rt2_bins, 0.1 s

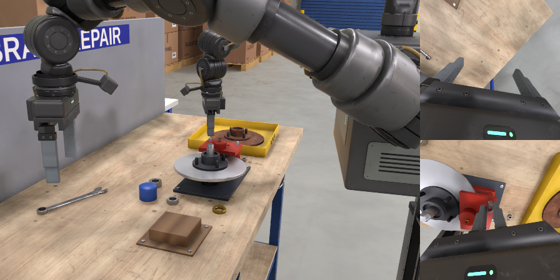R 503 -392 131, -1 -1 -100, 30 -95 0, 16. L 620 313 270, 0 0 -100, -27 96 0, 110. Base. Camera 234 946 544, 19 -93 -31, -98 -21 3

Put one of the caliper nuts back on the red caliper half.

0 128 128 128 128 128 129 255 128 128 128 128 128 128 0 128 128 128
